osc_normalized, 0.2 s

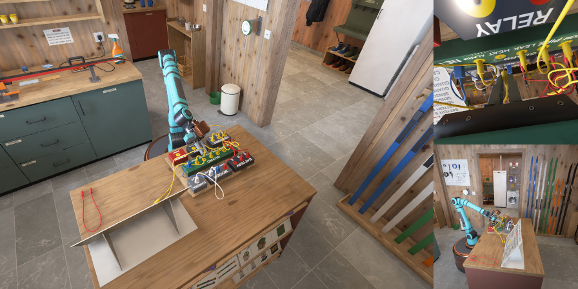R 563 104 109, 78 37 -50, -43 90 -1, 12. Base. Camera 1442 -65 979, -71 20 -67, 23 97 4

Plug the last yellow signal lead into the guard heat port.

[-0.003, -0.003, -0.008, 0.000, 0.000, 0.000, 1.00, 0.000, 0.000, 0.000]
